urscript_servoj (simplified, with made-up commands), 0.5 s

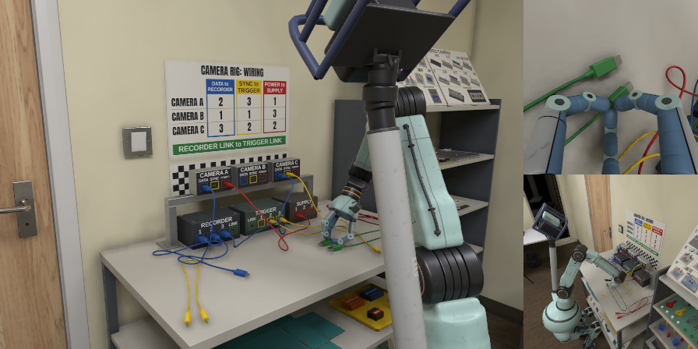R joints 34 11 109 37 73 -82, 369 -96 857, 1 56 -83, 87 39 28, 7, tips 0 -10 132, 12 7 131, -9 5 133. Torso joints 91. Base. Camera -403 773 1296, 77 -61 -20, -62 -79 0
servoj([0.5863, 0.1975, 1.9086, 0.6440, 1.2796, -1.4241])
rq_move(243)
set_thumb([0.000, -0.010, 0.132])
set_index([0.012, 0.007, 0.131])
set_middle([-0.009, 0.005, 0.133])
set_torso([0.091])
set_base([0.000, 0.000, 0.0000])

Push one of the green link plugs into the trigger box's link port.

servoj([0.5937, 0.1567, 1.8792, 0.6291, 1.3399, -1.3856])
rq_move(255)
set_thumb([0.000, -0.006, 0.130])
set_index([0.009, 0.005, 0.130])
set_middle([-0.004, 0.002, 0.130])
